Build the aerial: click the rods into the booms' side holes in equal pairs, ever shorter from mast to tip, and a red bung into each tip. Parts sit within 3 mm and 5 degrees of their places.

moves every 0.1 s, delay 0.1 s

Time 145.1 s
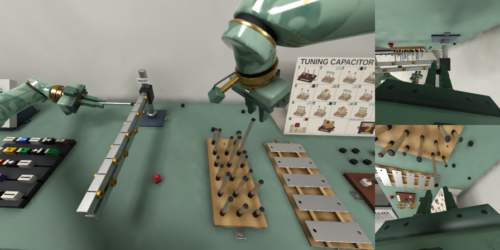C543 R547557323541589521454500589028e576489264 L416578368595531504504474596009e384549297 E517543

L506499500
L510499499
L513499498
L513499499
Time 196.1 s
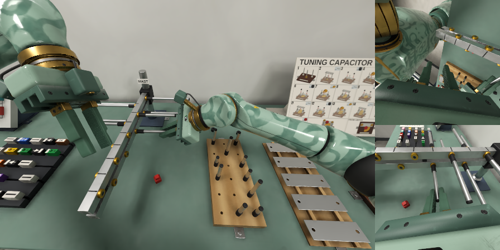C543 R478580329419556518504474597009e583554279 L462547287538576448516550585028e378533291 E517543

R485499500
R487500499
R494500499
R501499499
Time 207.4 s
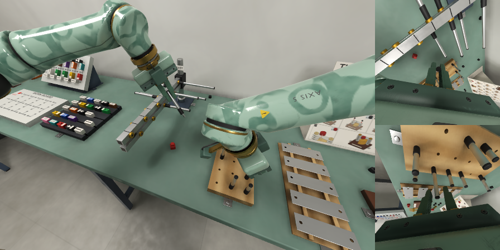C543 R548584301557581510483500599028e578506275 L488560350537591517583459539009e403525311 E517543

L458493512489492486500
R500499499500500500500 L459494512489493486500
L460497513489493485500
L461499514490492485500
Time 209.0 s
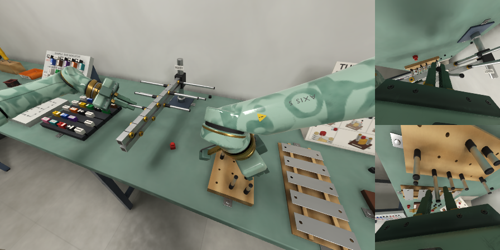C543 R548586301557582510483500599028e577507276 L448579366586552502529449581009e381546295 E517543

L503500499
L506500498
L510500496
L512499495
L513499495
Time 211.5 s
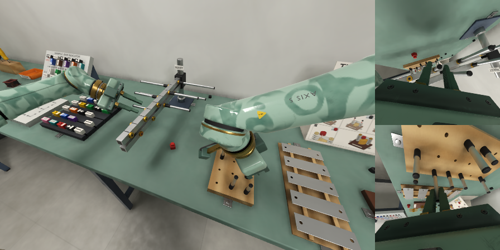C543 R547585301557582510483500599009e577506275 L454578363586551502529449581028e381546294 E517543

R493468501506500511500 L515473488506500514500
R487475504507500515500 L519473494507501518500e505482507
R481489508508500517500 L521476501508501518500
R478499512508500518500 L522480507508502518500
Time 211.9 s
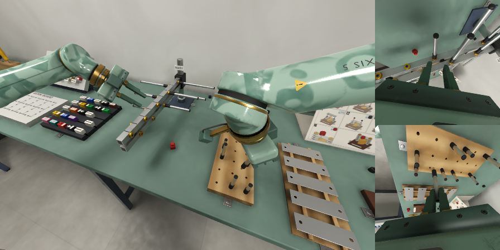C543 R543573303543589517484489598009e583501271 L461566358573568507540449576028e380540294 E517543

R476502514508500518500 L524483510508503518500
R477503516508500518500 L526485512508504518500
R477503517509499519500e518527503 L527487514509505517500
R477503518509499519500 L527491514509506517500
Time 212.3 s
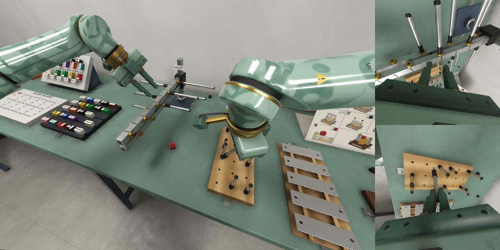C543 R534574308522594527488476596009e590508271 L470560362556582512554452569028e391533304 E517543

R477503519508499519500 L528493514509506517500
R477502520508499519500 L528494514510506516500
R477502521508499519500 L528496512510507515500
R477501522507499519500 L524499509507505511500
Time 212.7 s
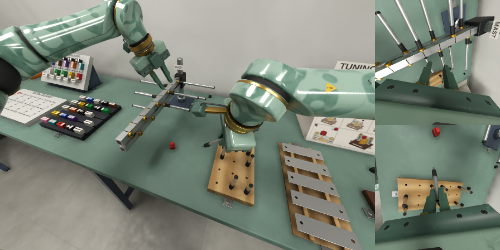C543 R523575317492592539497460592009e596519272 L483556369534591521572460556028e407524313 E517543

R477500522507498519500 L519500506505503506500
R477500523507498519500 L510500503
R477499523507499519500 L503499501501501500500
R477499524507499519500
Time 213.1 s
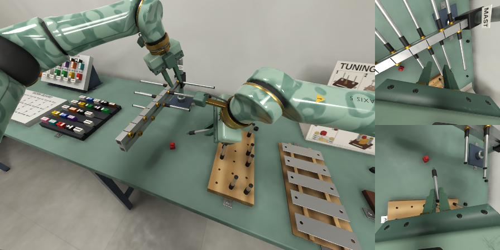C543 R514575327468582547507453588009e598532273 L490556371528593525578463551028e417520316 E517543

R477498525506499520500 L500500499500500500500
R477497525506499520500
R476496525506499520500 L500499499
R475495526505499519500
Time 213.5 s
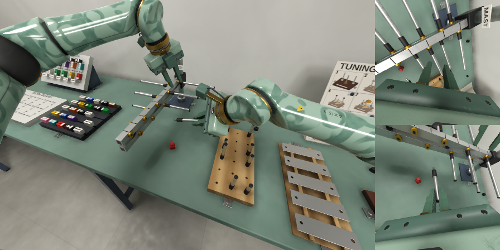C543 R506574337448568552519449584009e597546273 L490556371528593525578463551028e417520316 E517543

R475495525504499517500
R479496519503499511500
R485498511502500505500
R492499505
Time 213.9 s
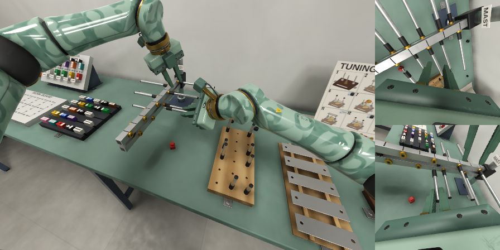C543 R496572347434551555529450582009e591556275 L490556371528593525578463551028e417520316 E517543

hold
hold
hold
R497498499
R494497500
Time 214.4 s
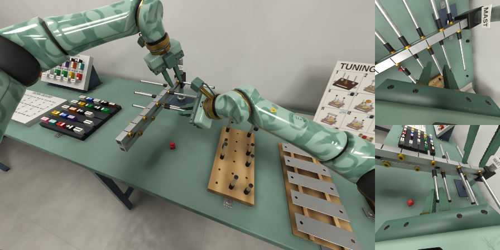C543 R494572348433550555530450581009e589557276 L490556371528593525578463551028e417520316 E517543

R491498502
R489499503
R487499504
R486499504
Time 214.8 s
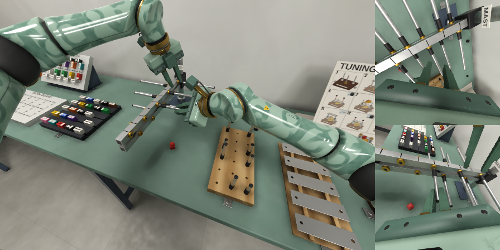C543 R491571349433550555530450581009e586556278 L490556371528593525578463551028e417520316 E517543

R487499504
R487499504
R487499504
R489499503
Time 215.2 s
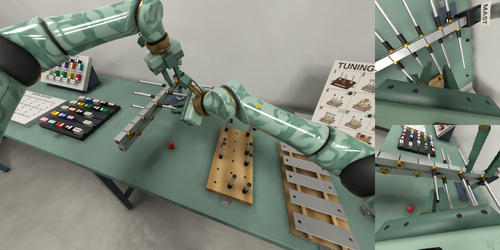C543 R488571351434551555530450582009e582556280 L490556371527593525578463551028e416520317 E517543

R496499501
R502499498
R502499498
R501499498
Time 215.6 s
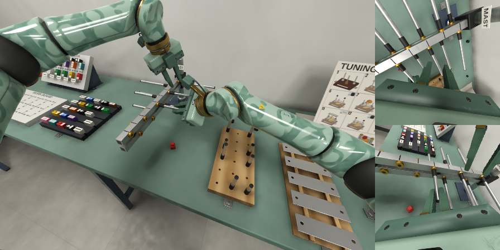C543 R489571350434550555530450581009e584556278 L490556371528593525578463551028e417520316 E517543

hold
hold
R501499498500499500519
hold
hold
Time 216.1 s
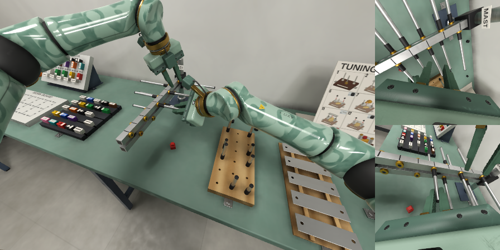C543 R489571350434550556530450581009e584556278 L490556371528593525578463551028e417520316 E517543

R500499499
R501498499
R507495494
R515491488500500499500
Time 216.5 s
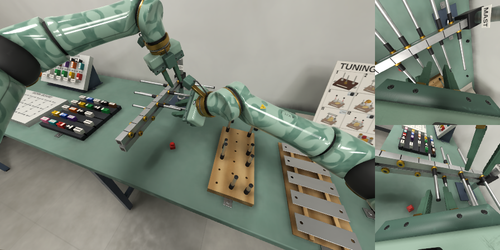C543 R490571350433550555530450582028e585556278 L490556371528593525578463551028e417520316 E517543

R527487480500499495500
R538485474500498491500
R544487471500497486500 L501498499
R545491472499497482500 L506496499501501501500
